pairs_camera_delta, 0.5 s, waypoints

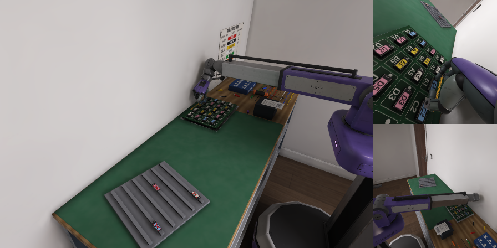R 91 -127 1304, -5 83 56, -54 45 -71, 11, tips 17 25 105, 18 69 106, 7 33 70, -8 29 64, -17 31 56. Base. Camera 654, 2 -83 -55

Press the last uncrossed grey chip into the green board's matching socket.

position x=+0 y=+0 z=+0 rotation rx=+0.1 ry=+0.0 rz=+0.0 grip=-11 thumb thumb_x=+0 thumb_y=+7 thumb_z=-3 index index_x=+1 index_y=-8 index_z=-3 middle middle_x=+0 middle_y=+0 middle_z=+1 ring ring_x=-1 ring_y=+0 ring_z=-1 little little_x=+1 little_y=+0 little_z=+1 | base forward=-16 left=-92 turn_left=+0.0
